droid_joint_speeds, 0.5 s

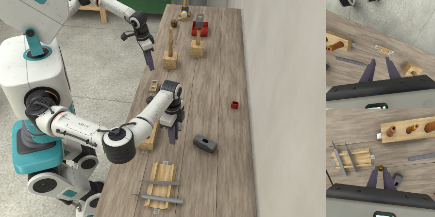R joints 100 54 -101 98 -88 86 -92, 489 -304 898, 5 -4 -100, 71 71 0, 18. L joints 120 26 -120 88 -71 70 -126, 543 140 958, 18 0 -98, 1 100 0, 39. Torso joints 316. Base. Camera 175 -1013 1813, 26 68 -69, 93 -36 0

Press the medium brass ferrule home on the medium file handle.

[0.08, -0.11, 0.09, 0.29, 0.37, 0.08, 0.38, 0.90, 0.00, 0.00, 0.00, 0.00, 0.00, 0.00, 0.00, 0.70, 0.001, 0.000, 0.000, 0.000]
